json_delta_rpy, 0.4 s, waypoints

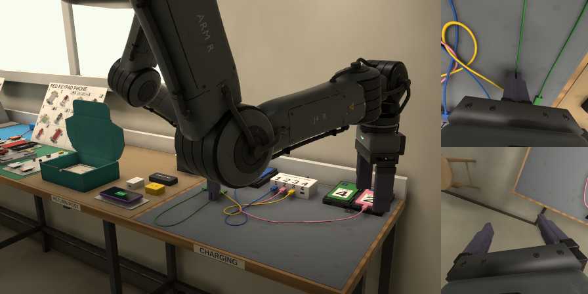R 385 75 214, 0 0 -100, 0 100 0, 94. L 61 540 12, 0 0 -100, -86 51 0, 2. Base. Camera 137 -655 526, -4 96 -29, 100 4 -3

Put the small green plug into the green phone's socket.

{"right": {"position": {"x": -0.3, "y": -0.1, "z": -0.2}}, "left": {"position": {"x": -17.6, "y": -29.6, "z": 0.9}, "rotation": {"roll": 0.1, "pitch": 0.1, "yaw": 2.4}, "grip": 0.00}, "base": {"forward": 0.1, "left": 0.2, "turn_left": 0.0}}
